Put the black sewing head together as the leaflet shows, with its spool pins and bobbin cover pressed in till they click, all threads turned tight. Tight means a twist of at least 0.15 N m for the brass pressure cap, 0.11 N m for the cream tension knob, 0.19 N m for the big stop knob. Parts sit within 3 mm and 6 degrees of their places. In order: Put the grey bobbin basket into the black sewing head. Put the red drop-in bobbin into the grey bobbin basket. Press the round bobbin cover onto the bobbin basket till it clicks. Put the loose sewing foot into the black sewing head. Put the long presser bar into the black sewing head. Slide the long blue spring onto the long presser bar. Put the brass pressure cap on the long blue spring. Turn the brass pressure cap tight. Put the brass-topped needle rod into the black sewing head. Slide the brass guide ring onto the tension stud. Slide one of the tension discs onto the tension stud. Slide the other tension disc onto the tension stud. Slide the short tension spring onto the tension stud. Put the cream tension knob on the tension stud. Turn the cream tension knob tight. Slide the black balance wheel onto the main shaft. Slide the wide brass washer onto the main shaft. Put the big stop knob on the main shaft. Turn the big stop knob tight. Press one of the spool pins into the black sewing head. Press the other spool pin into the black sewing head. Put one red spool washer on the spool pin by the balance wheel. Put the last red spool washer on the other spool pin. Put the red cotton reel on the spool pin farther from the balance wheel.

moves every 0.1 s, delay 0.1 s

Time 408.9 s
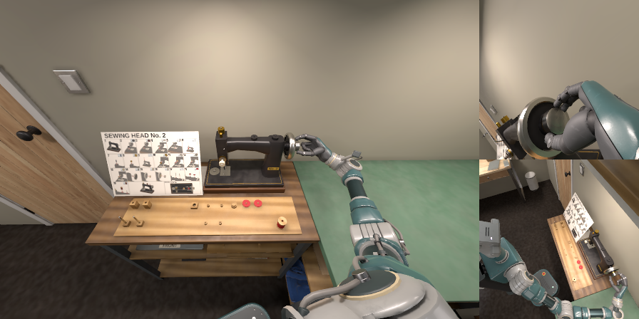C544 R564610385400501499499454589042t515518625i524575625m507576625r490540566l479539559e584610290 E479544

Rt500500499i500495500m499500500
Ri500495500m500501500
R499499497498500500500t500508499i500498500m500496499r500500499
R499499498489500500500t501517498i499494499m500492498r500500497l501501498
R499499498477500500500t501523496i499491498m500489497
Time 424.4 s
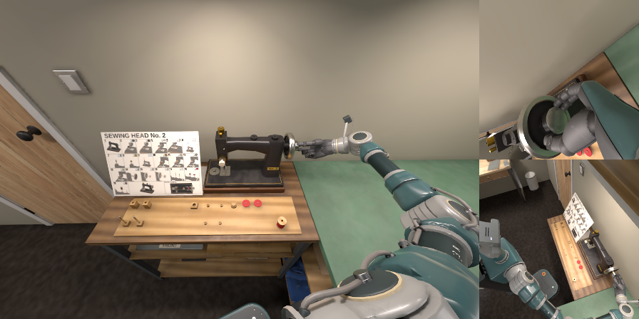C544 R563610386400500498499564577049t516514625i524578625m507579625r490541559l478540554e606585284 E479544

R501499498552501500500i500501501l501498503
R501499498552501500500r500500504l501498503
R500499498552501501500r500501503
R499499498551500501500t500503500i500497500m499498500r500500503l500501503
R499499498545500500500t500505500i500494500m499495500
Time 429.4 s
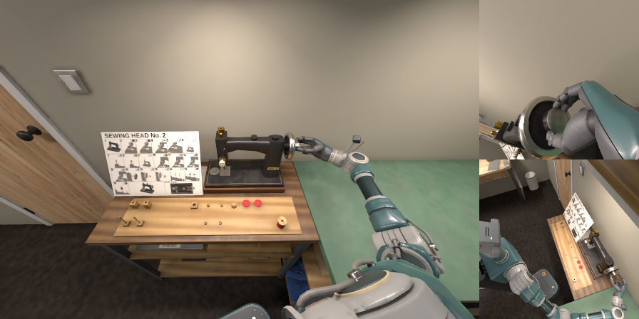C544 R563610385400500499499526596038t515521624i524573625m506574625r490540559l479540554e600600280 E479544

R498500499448500499500i498489498r500501498l500501498
R499500499448500499500
R499501499448499499500
R499501499448499499500r499501499l500501499
R499501499449500499500t501517497i499492499m500492498
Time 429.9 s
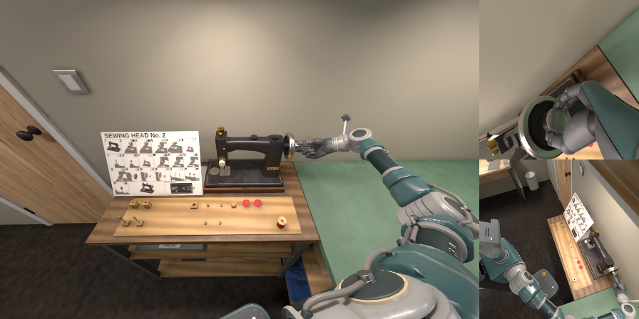C544 R563610386400500499499592538038t516520624i523572625m506573625r490541557l479541552e602581293 E479544

R498500498456500499500t500507499i500497499m500497499r500500499
R498500498466500499500t500501500i500501500m500501500r501499501l500499501
R498500498490499500500t501500500i500502500m500502500
R498499497515499500500t501499500i500503500m500502500
R499499496535500501500t501499500i500503500m500503500
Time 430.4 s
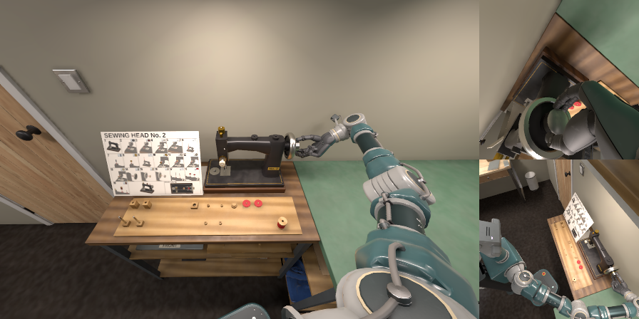C544 R563610385400500499500600502043t516517625i524574626m506575625r491540558l478540552e595580302 E479544

R500498496546500501500t500498500i500504500m500504500
R499498497551500501500t499498499i500503500m500502500
R499497499553501500500m500501500e518513465
R499498499553501501500t499499500i500502500r500500502l501499502
R500498498552501501500i500501500r499501505l501499504
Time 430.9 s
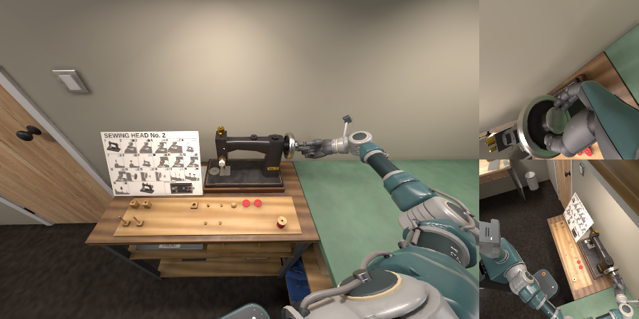C544 R563610386400500498499564577049t515514624i524578625m506578625r491540559l478540553e606586284 E479544

R500499498552501501500l500499503
R501499498552501500500r500499503
R500500498552501501500r500499503l500500502e460544509
R500499498551501501500t500502500i500498500m500498500r500500503l501500504
R499499498545500501500t500505500i500495500m500495500
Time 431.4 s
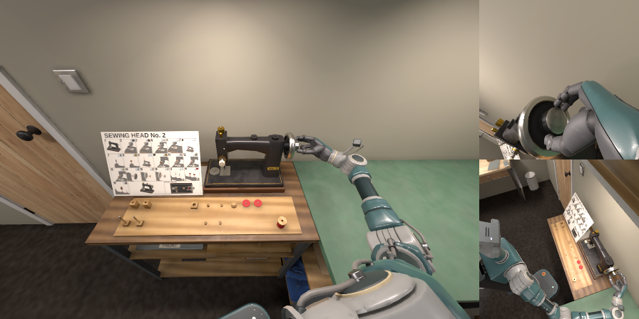C544 R563610385400501499499479598049t515515624i524578625m506578625r490540565l479539558e590609284 E479544

R499499498536500500500t500505500i500495500
R498499497521500500500t500505500i500495500m500495500
Rt500499500i500495500m500501500
R499499497502500500500t499502500i500498500m500499500
R499499498499500500500t500510499i499495499m500494499r500500498l500500498
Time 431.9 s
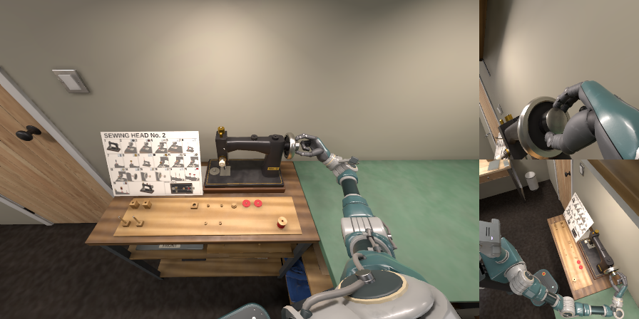C544 R563610385400501499499447585042t516518624i524574626m506575626r490540566l479539560e582610291 E479544

R499499498489500500500t501518496i499491498m500490497r500500497l500500497
R499499498477500499500t501521495i499489497m500490497r500500497
R499499498465500499500t502521495i499488498m500488497r500500497l501500497
R499499499457500500500r500500497e537480477
R499500499458500500500r500500497l501501498
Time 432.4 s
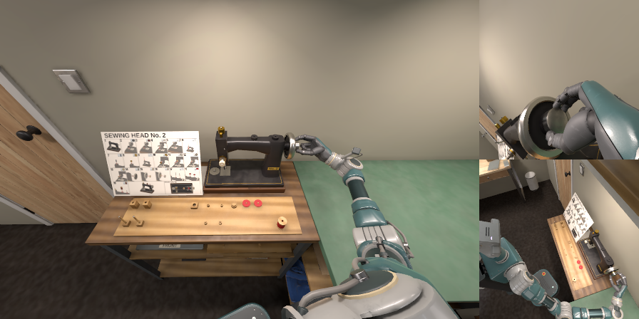C544 R563610385400500499499489599038t515520624i524573626m506574625r490540561l479539556e592608282 E479544

R499500498466500500500r500500497l500500498
R499500498479500499500
Ri498488497r500501497l500500498
hold
hold
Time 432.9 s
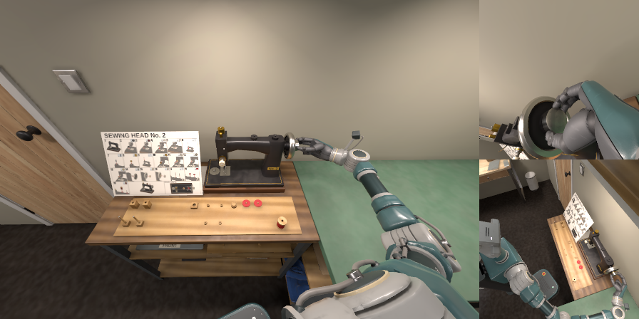C544 R563610385400500499499521598038t516520624i524572626m506574626r490541557l479540553e600600280 E479544

R499500498493500500500t502524494i498487497m499487496r499501499l500501499
R499500498487500500500t502527492i498485496m499486495
R499500498483500500500t502528492m500485495r499501499l500501499
R499500498483500500500r500502499l500501499
R499500498483500499500
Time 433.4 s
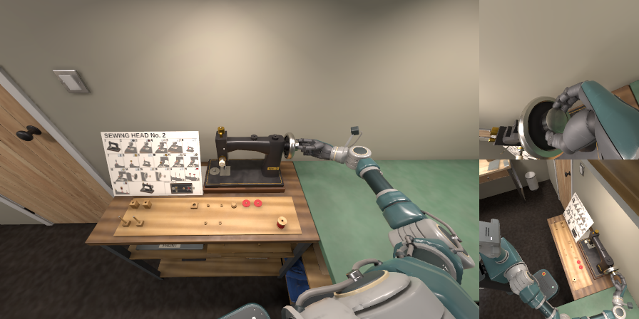C544 R563610385400500500500541591037t515520624i524572625m507573625r490542556l478541551e604594280 E479544

R499500498483499499500
R499500498483499500500
R499500498483500500500
R499500498483500499500t505528492e502484509
R499500498483500499500
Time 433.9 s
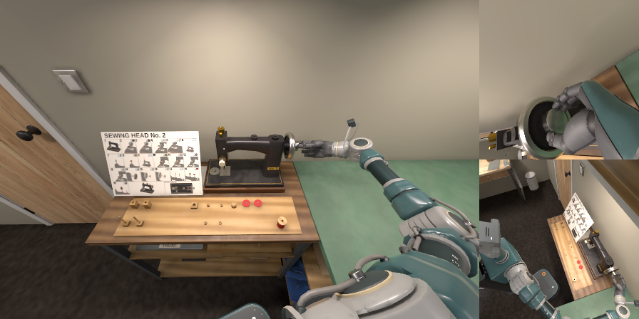C544 R563610386400500499500566576037t513520624i525571625m507573625r490543556l478542551e606586284 E479544

R499500498483500500500
R499501497482500500500t508528492i497487497m498485495
R499501497482499500500
R499500497483499499500
R498500497489500500500
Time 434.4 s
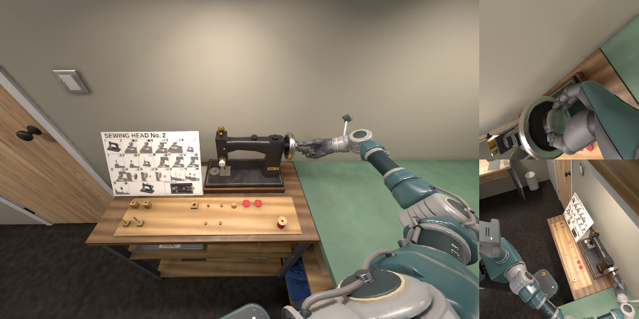C544 R563610386400500499500584554037t512520624i524571625m506573625r490543556l478542551e605582289 E479544

R498500497495500500500t510529492
hold
hold
Rt509522495i498491498m499488497
Rt503508499i499497499m500496499
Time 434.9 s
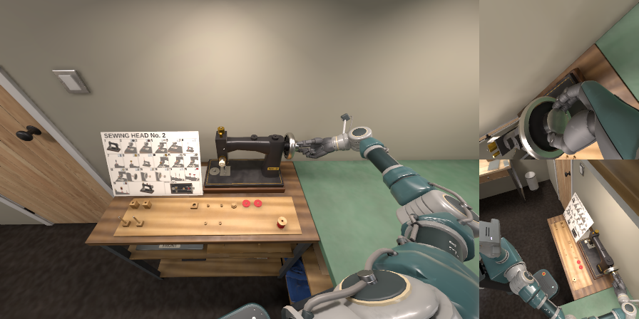C544 R563610386400500500500586551037t512520624i524571625m506574625r490543556l478542551e605581289 E479544

Rt500499500i500501500m500501500
Rt500499500i500501500m500501500
R499500497t500499500i500501500m500502500
Rt500499500i500502500m500502500
R499499498t500495500i500506500m500505500r500499501l500499501
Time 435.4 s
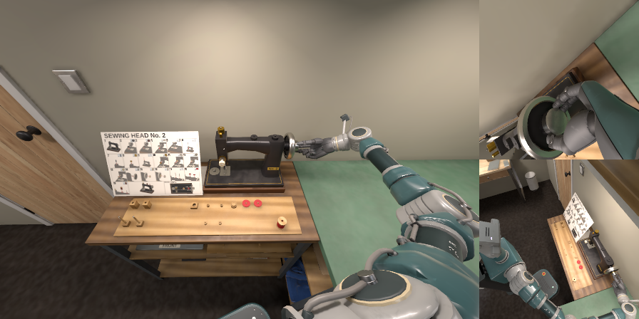C544 R563610385400500499500587550043t512517624i525574625m507576626r490543556l478542551e605581289 E479544

Rt501493500i499509500m500505500r500499502
Rt502495500i499506500r500498506l501498505
Rt502499500i499502500r500499504l501499504
Rr500499507l501498504
Rt501501500r500499505l500500504
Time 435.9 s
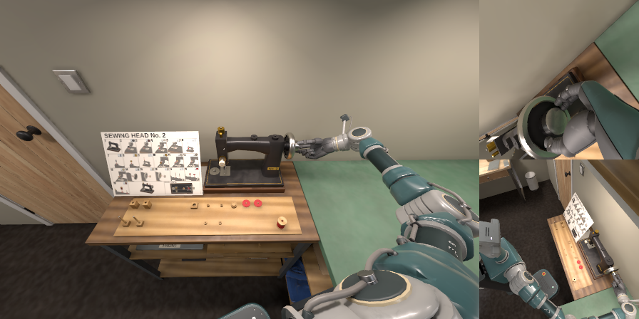C544 R563610386400500499500587550054t514512624i524581625m507581626r490541562l479539556e604581289 E479544

Rr500499503
Rr500500502l500500502
Rr500500501
R501499498
R509499498
R519499498
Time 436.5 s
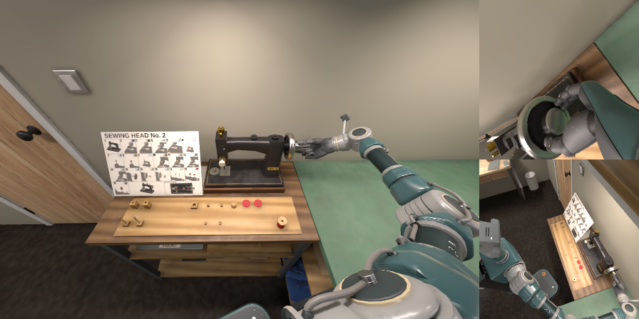C544 R564610386400500499500587550054t515512624i524581625m507581626r490540566l478539559e605581289 E479544

R524499499
R523499498
R514499498
hold
hold
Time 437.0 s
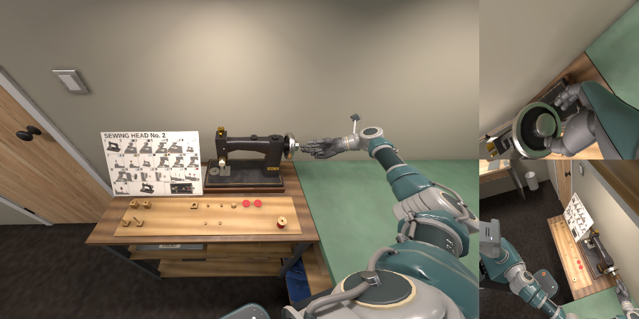C544 R573610386400500499500587550054t515512624i524581625m507581626r490540566l478539559e603581291 E479544

hold
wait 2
Rt500498501i499504501m499495498
Rt500490501i497512501m498481488
Rt500482500i494519500m499468471
Rt501480498i494519498m501470458
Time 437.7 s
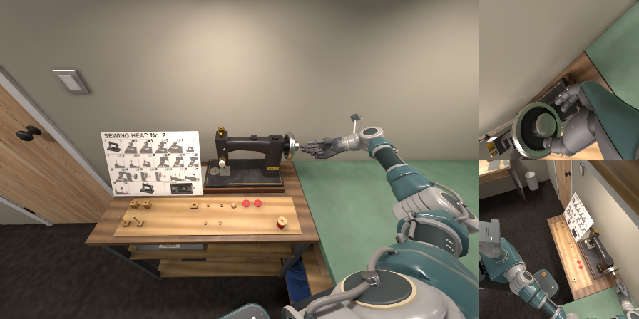C544 R573610386400500499500587550058t514506625i522590627m505567617r490540566l478539559e603581291 E479544

Rt501486497i495511497m502485466
Rm501495480
Rt500497499m500499492
hold
hold
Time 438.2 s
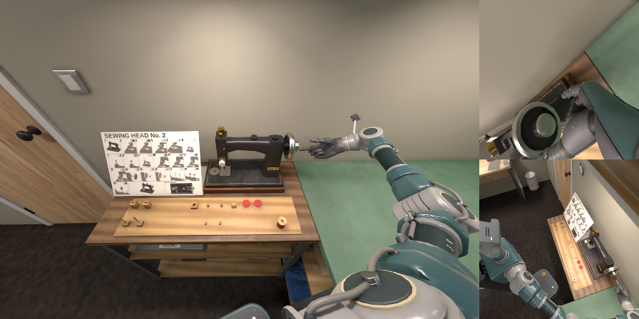C544 R573610386400500499500587550071t515488623i515605624m506544575r490540566l478539559e603581291 E479544

R495501487502497499500t500511502i500490502
R491504475505494499500t500516501i500484501e514492482
R485508464509492498500t500515498i500484496e521485474
R480510458511490498500t500512492i500488490
R473511456511488497500t500512484i500489484
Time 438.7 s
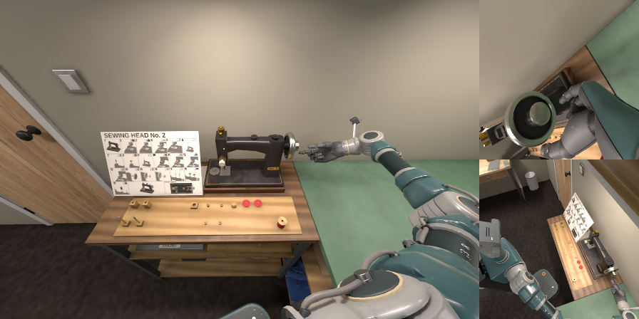C544 R569612375400502491497582557046t515505623i516587622m506543574r490540566l478539559e611575281 E479544

R468512458512487497500t501510486i501490488
R461513460513487497500t501510490i501490493e508491486
R457514463514486498500t501511496i501491498e503514484
R453514467514486497500t501511499i501490500e498532486
R450513472514486497500t501509500i501495500
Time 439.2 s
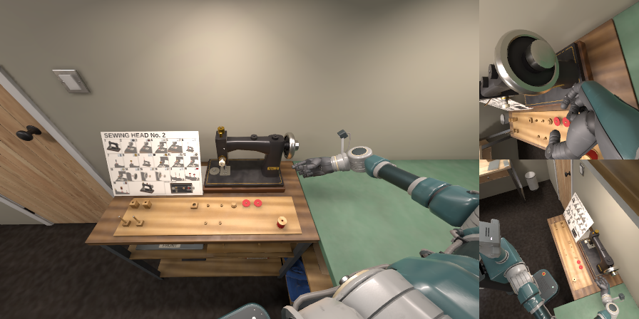C544 R551619355405511469484568572019t517522606i517570608m506543574r490540566l478539559e614575273 E479544

R447512478513487497500i501495500
R445512483513487497500t499498500i500498499
R443512487513487497500t499499498i501492497m500500498r500500498l501501499
R442511490513487497500t500500499i500499500m500501500r499500500l501500500
R442510492513488497500t501503500m500500501r500500501
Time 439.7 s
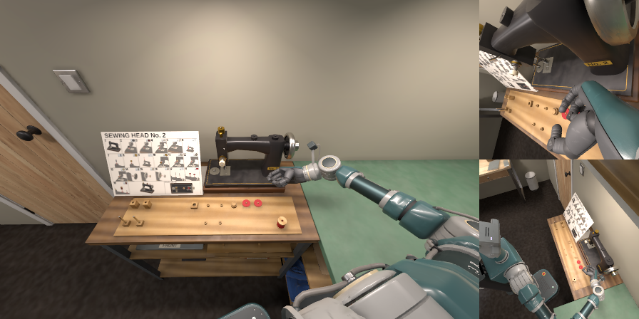C544 R523626346416525452469551580010t517527606i518561606m506543573r490540565l479539559e608589278 E479544

R442509492513488497500t501504499i500498499m500500499r500500499
R441508492513488497500t501501500i500501500m500500501r501500500
R441507491514488497500t500500501r500500501
R441506491515488496500m500500501r500500501
R442505490515488496500
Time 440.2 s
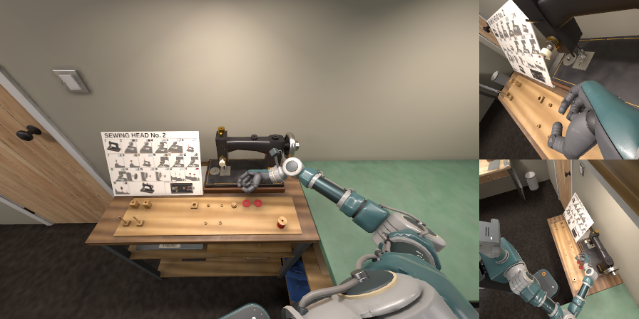C544 R494632342430541442453533582008t518530606i518563607m506544575r490540566l479539559e593603289 E479544

R442504490515488496500
R443504490516488496500
R444503490516488496500
R445502490516488496500
R446501489516488496500
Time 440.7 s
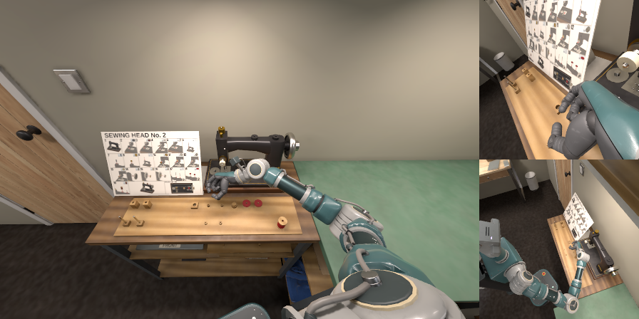C544 R466635337446561442437516576009t518530607i518564607m506544574r490540566l479539559e572610300 E479544

R447500489516488496500e457501521
R447500489516488496500
R448500489517489496500
R449500488517489496500
R450499488517489496500
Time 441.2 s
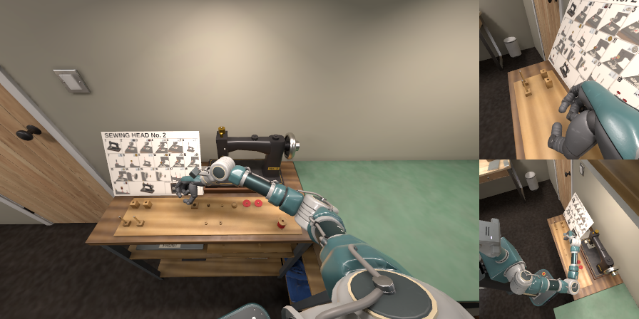C544 R440636333463580453422501563009t518530607i518564607m506544574r490540566l479539559e549611309 E479544

R450498488516489496500
R450498487516489495500
R450499487516488495500e452485509
R451499487517488496500e453481508
R452500488517489497500e453481504
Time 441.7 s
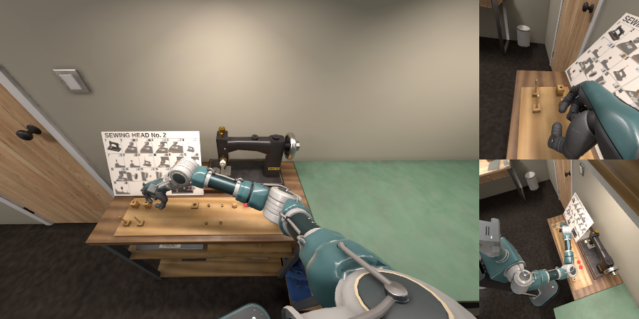C544 R415636328478593471410493543009t518530607i518564607m506544574r490540566l479539559e525604314 E479544

R452501488516489497500
R453504488516489496500
R454507488516489496500e452479493
R462512489513491497500e460476495
R472517492509494498500e470480495
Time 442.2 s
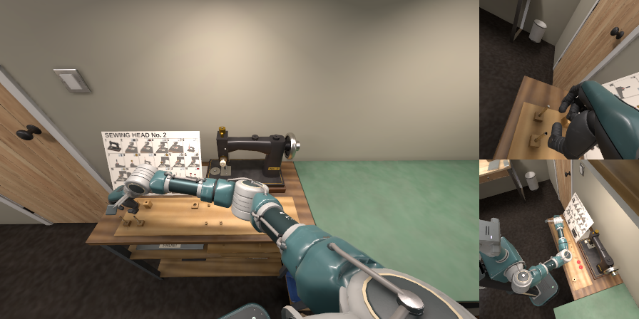C544 R392639323488599495403490522009t518530607i518564607m506544574r490540566l479539559e501594312 E479544

R485515496505497499500e482490495
R495508498e492497497
R500501499501500501500
hold
hold
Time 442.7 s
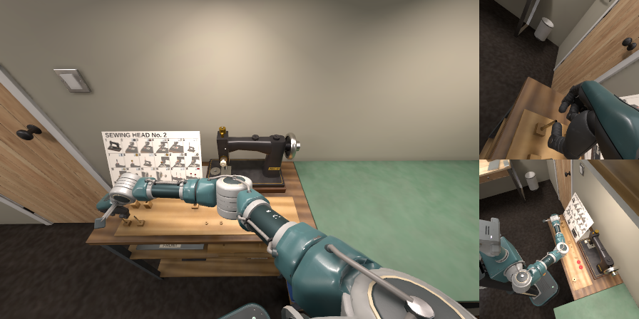C544 R386644322490599501402490517009t518530607i518564607m506544574r490540566l479539559e497592311 E479544

hold
hold
R501500499
R502500500
hold
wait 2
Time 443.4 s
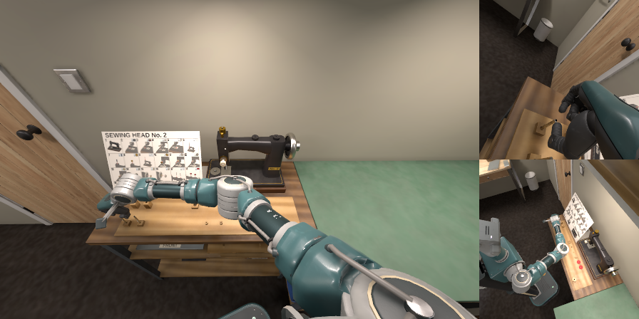C544 R386644323489599501402489517009t518530607i518564607m506544574r490540566l479539559e497592311 E479544

R500505499500500499500t500501499
R500510499t500503499i500498500m500500499r500500499l500501499e496498499
R500511499t500502500m499500500r499500500l500501500e497496500
R500507500t500502500m500500499r500500499e498496501
R500504500i500498500m500500501r500500501l500500501
R500503499t500503500i500495500
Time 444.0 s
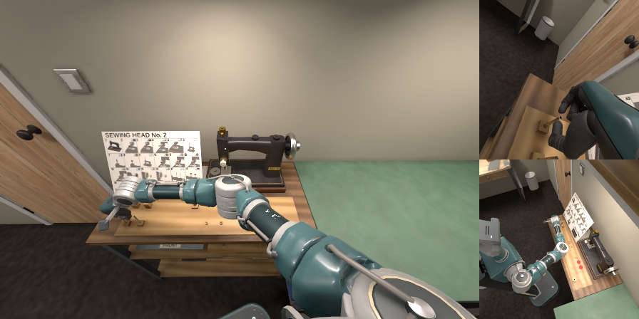C544 R386648323490600501402490517005t518533606i518562608m506543574r490540566l479540559e496591311 E479544

Rt500503500m500500501
Rt500503500i501495500
R501500499t500502500i501495500r500500499
Rt500502500i501495500
Rt500502500i500495500
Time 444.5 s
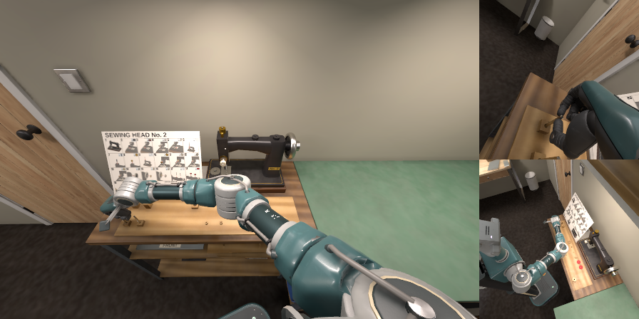C544 R386649323490600501402490517000t518536606i519555608m506543575r490540566l479539560e496591311 E479544

Rt500500499i500499499m500500499l500500499
Rm500500497r500500498l500500498
Rt500503498i500497498r500500497l500500497
Rm500500497r500500497
Rm500500497r500500497l501501498
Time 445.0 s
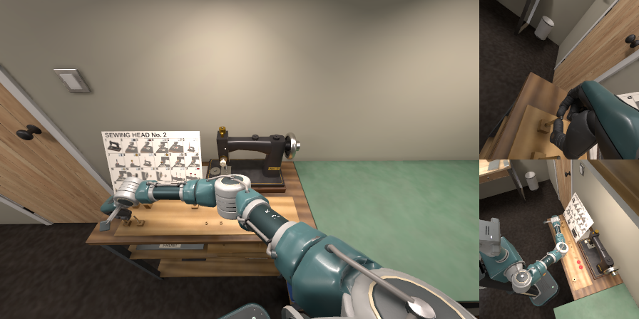C544 R386649323490600501402490517000t517536606i519553608m506543572r490540563l478539557e496591311 E479544

Rm500500497r500501498l501501498
R500496499r500501498
R500493499m500500498l500500499
R501488499e500489506
R501485498e500484508
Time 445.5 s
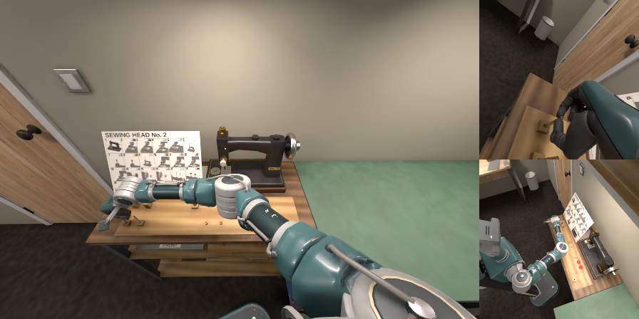C544 R386647323490600501402490517000t517536606i519553608m506544568r490541561l479540555e497589312 E479544

R501482499e500484508
R500483498
R501489499
hold
hold
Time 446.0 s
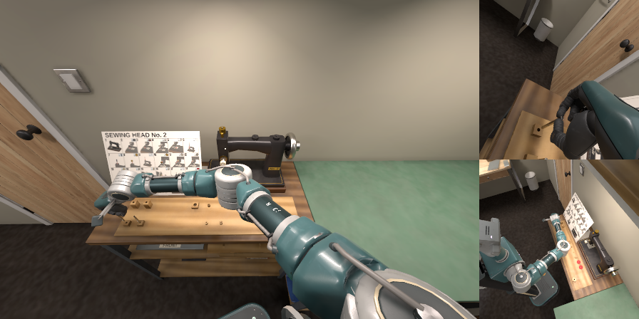C544 R386640323490600501402490517000t517536606i519553608m506544567r490541560l479540555e497584315 E479544

R500499499
R501498499
R509492503500499500500
R520485509500498500500
R532476517500497500500
R539470520500496500500
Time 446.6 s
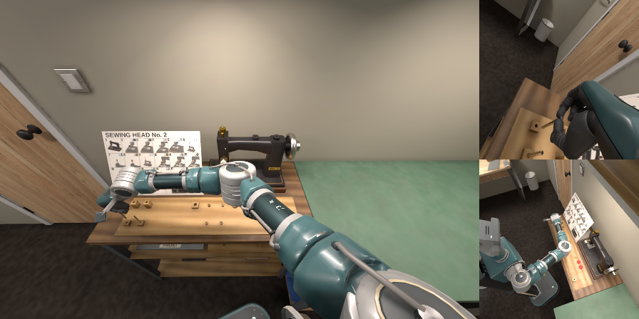C544 R392636326490600501402490515000t517536606i519553608m506544567r490541560l479540555e505582319 E479544

R543467522500496500500e541484521
R544467522500496500500e542483518
R545468522500496499500e541483515
R545469521500496499500
R546470521500496500500
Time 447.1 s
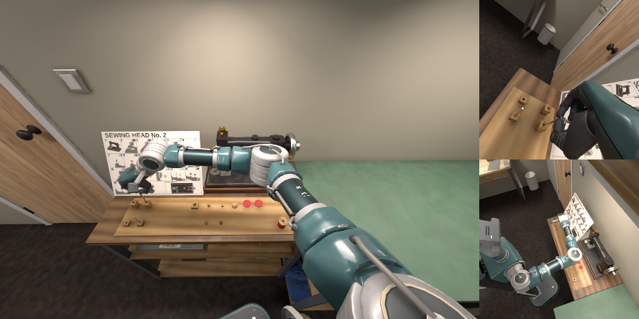C544 R413620337490600500401490508000t517536606i519553608m506544567r490541560l479540555e526574328 E479544

R547472521499497500500
R547473521499498499500
R547473520500498499500
R547474520500498499500e538489499
R548476520500498500500e536488498
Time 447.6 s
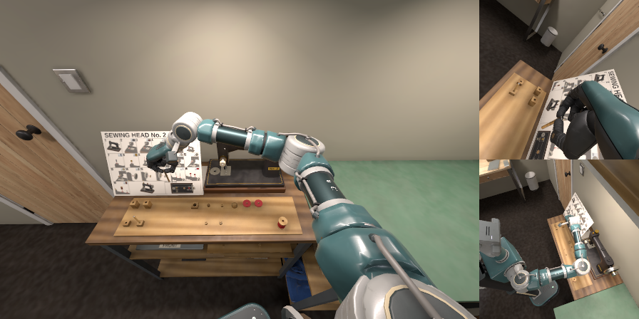C544 R438606348490600500401490504000t517536606i519553608m506544567r490541560l479540555e547569329 E479544

R549477520
R550478520500499499500
R550479520
R550479519
R551481519e531492490
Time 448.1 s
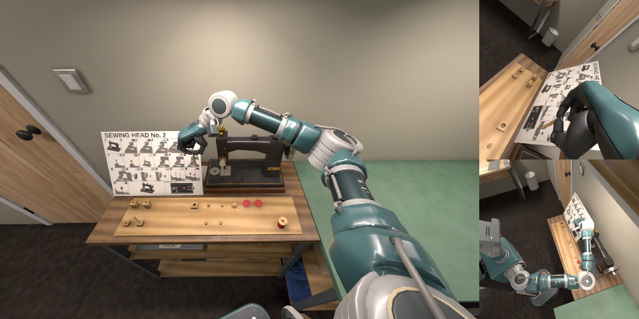C544 R463595359490600500400491502000t517536606i519553608m506544567r490541560l479540555e565565325 E479544

R552482519e530491489
R552483519
R552484518500501500500
R553486518
R554487517500502499500
